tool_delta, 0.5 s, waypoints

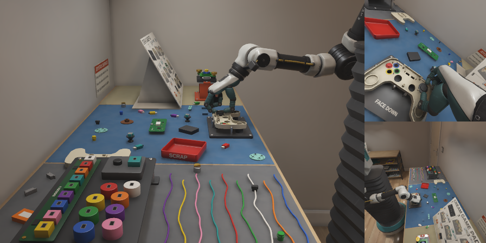R 127 341 1125, 0 100 -8, -100 0 -7, 12, tips 17 27 107, 18 64 108, 6 44 68, -10 41 61, -22 40 55. Base. Camera 372, 0 31 95, 100 0 0

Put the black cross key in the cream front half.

R500500500500500499506t500496500i500504500m500500500r500500500l501500500 B500501500
